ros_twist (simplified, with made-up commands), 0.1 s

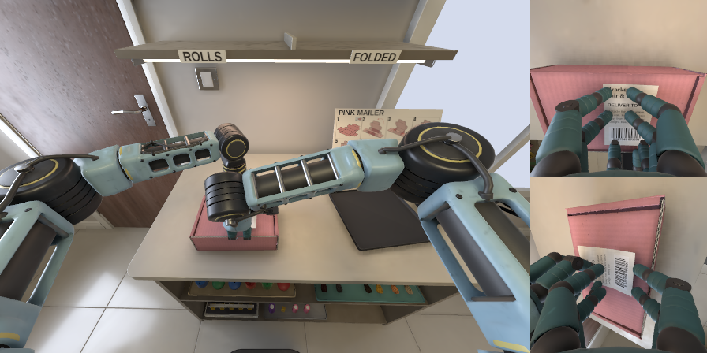R 427 65 110, 44 1 -90, -90 -2 -44, 36, tips 19 -26 131, 19 27 131, -19 26 131, -19 -26 131. L 500 80 95, 3 0 -100, 2 -100 0, 17, tips 19 17 131, 19 -16 131, -19 -16 131, -19 17 131. Base. Head 0 41. Camera 135 1 524, 75 0 -66, 0 -100 0

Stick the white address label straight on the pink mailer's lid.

right_twist: {linear: {x: 0.000, y: 0.000, z: 0.000}, angular: {x: 0.00, y: 0.00, z: 0.00}}
right_gripper: {position: 0.036}
right_thumb: {thumb_x: 0.000, thumb_y: 0.000, thumb_z: 0.000}
right_index: {index_x: 0.000, index_y: 0.000, index_z: 0.000}
right_middle: {middle_x: 0.000, middle_y: 0.000, middle_z: 0.000}
right_ring: {ring_x: 0.000, ring_y: 0.000, ring_z: 0.000}
left_twist: {linear: {x: 0.000, y: 0.000, z: 0.000}, angular: {x: 0.00, y: 0.00, z: 0.00}}
left_gripper: {position: 0.021}
left_thumb: {thumb_x: 0.000, thumb_y: 0.000, thumb_z: 0.000}
left_index: {index_x: 0.000, index_y: 0.000, index_z: 0.000}
left_middle: {middle_x: 0.000, middle_y: 0.000, middle_z: 0.000}
left_ring: {ring_x: 0.000, ring_y: 0.000, ring_z: 0.000}
cmd_vel: {linear: {x: 0.000, y: 0.000}, angular: {z: 0.00}}
head: {pan: 0.00, tilt: 0.00}
